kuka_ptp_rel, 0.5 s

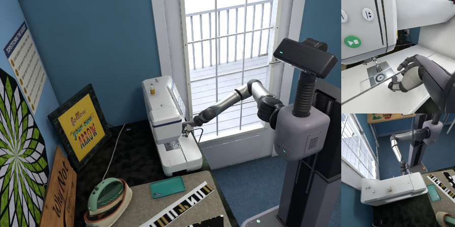R joints 101 117 58 116 26 22 -59, 417 -457 118, 69 36 -63, 46 -89 -1, 9, tips 15 24 91, 15 56 92, 5 36 62, -8 34 55. Torso joints 729. Base. Camera 837 703 1127, -26 -78 -57, -92 37 -10

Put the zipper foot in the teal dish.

PTP_REL {A1 9.58, A2 -20.54, A3 -12.49, A4 2.69, A5 -3.64, A6 41.77, A7 25.16}
GRIP(7.5)
SET_thumb({thumb_x -0.3, thumb_y 0.1, thumb_z 0.1})
SET_index({index_x 0.3, index_y -1.6, index_z 0.2})
SET_middle({middle_x 0.3, middle_y 0.3, middle_z 0.3})
